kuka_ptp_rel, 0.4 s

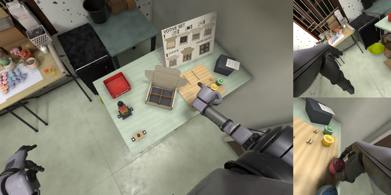R joints -21 27 88 -6 -85 123, 210 -554 60, 0 0 -100, -43 -90 1, 26, tips 13 16 124, 23 71 125, 5 44 69, -11 40 62, -27 38 56. L joints 1 25 108 21 -70 8, 487 387 229, 0 0 -100, -100 0 0, 96, tips 15 12 123, 26 -105 124, 5 -106 125, -16 -106 122, -40 -102 103. Torso joints 643. Base. Camera 205 -33 930, 29 -22 -93, -60 -80 0

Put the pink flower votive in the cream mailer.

R: PTP_REL {A1 -4.67, A2 6.24, A3 11.91, A4 6.06, A5 -7.98, A6 2.67}
R: GRIP(11.4)
R: SET_thumb({thumb_x 1.0, thumb_y 0.3, thumb_z 0.5})
R: SET_middle({middle_x 0.0, middle_y 0.1, middle_z -4.7})
R: SET_ring({ring_x -0.1, ring_y 1.1, ring_z -3.8})
R: SET_little({little_x -0.1, little_y 1.0, little_z -3.4})
L: PTP_REL {A1 0.01, A2 0.21, A3 0.00, A4 0.13, A5 0.01, A6 0.05}
